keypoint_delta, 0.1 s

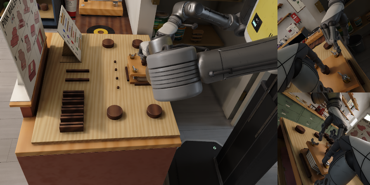R 173 649 949, -21 94 -27, -57 -34 -75, 29, tips 13 17 134, 17 78 135, 7 47 80, -11 43 71. L 108 631 842, -5 98 18, 24 19 -95, 32, tips 13 -17 135, 16 -84 136, 7 -47 80, -11 -44 71. Base. Camera 735, 8 69 72, 99 -11 0

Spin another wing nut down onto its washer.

R493501492503502502498499496t499500500i501504500m500500500r500500500 L499505501501500499502503491t500499500i501505500m500500500r500500499 B500500500
